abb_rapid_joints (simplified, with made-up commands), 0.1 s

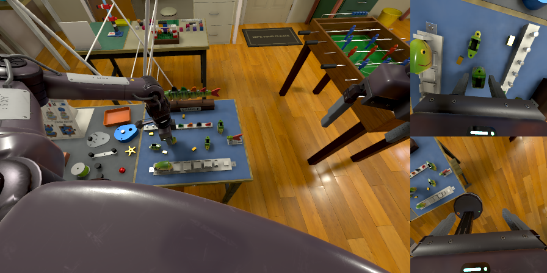R joints -17 139 44 121 -75 47 154, 387 -218 1229, 0 0 -100, 0 -100 0, 110. L joints 83 57 -114 99 -61 -8 71, 433 295 850, 0 0 -100, 87 50 0, 46. Torso joints 803. Base. Head 18 59. Camera 120 21 1499, 49 16 -86, 30 -95 0
T_ROB_R: MoveAbsJ [-16.8,138.6,43.9,121.1,-75.3,47.2,154.0], v10, fine, tool0;
T_ROB_R: g_MoveTo 110.0;
T_ROB_L: MoveAbsJ [83.0,57.1,-113.8,99.1,-60.8,-8.2,70.8], v10, fine, tool0;
T_ROB_L: g_MoveTo 46.2;
Set_torso [803.4];
Set_base [0.0,0.0,0.0];
Set_head [17.6,58.9];

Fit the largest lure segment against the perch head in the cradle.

T_ROB_R: MoveAbsJ [-16.7,138.6,44.0,121.1,-75.3,47.2,154.0], v10, fine, tool0;
T_ROB_L: MoveAbsJ [82.6,57.0,-113.9,98.9,-60.4,-8.5,70.6], v40, fine, tool0;
